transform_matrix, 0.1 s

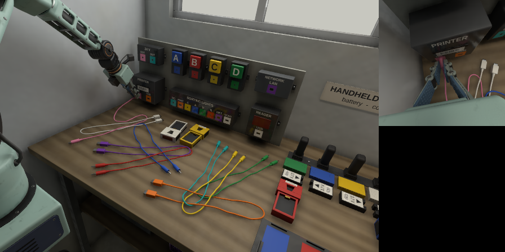R 691 313 878, 59 4 -81, 6 -100 0, 11. Base. Camera -10 -394 1307, 75 42 -52, 53 -84 8
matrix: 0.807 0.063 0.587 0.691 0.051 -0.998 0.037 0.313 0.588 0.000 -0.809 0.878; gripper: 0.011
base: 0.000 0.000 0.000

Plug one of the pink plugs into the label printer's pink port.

matrix: 0.806 0.065 0.589 0.690 0.052 -0.998 0.039 0.313 0.590 -0.001 -0.807 0.876; gripper: 0.000
